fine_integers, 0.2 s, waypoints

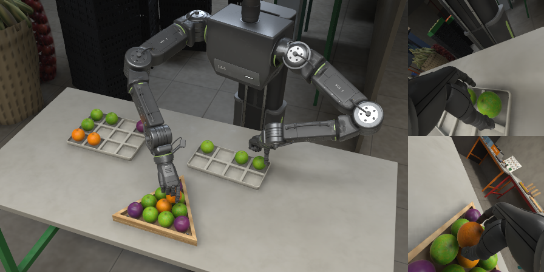R 584 49 96, 0 0 -100, 58 81 0, 31, tips 13 9 105, 13 68 106, 5 38 53, -9 36 47, -18 35 43. L 224 182 73, 0 0 -100, 58 81 0, 47, tips 13 2 105, 12 -80 106, 5 -36 62, -8 -34 55, -18 -33 50. Base. Camera 1379 690 1191, -64 -42 -64, -56 83 1
58428,4945,9641,-9564,-29885,-52,3085,1299,931,10473,1271,6791,10568,508,3760,5302,-862,3589,4670,-1810,3467,4279,22387,18188,7299,9627,29881,-60,4738,1302,201,10476,1237,-7970,10565,534,-3624,6222,-805,-3426,5522,-1787,-3270,4995,0,0,0

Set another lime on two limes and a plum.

58454,4888,9284,-9585,-29930,-69,1559,1331,2208,10364,1370,5628,10454,509,3683,5375,-873,3612,4629,-1753,3385,4348,22385,18183,7303,9604,29894,-58,4731,1301,157,10469,1233,-7975,10562,536,-3630,6144,-805,-3426,5527,-1748,-3243,4924,-7,-16,1
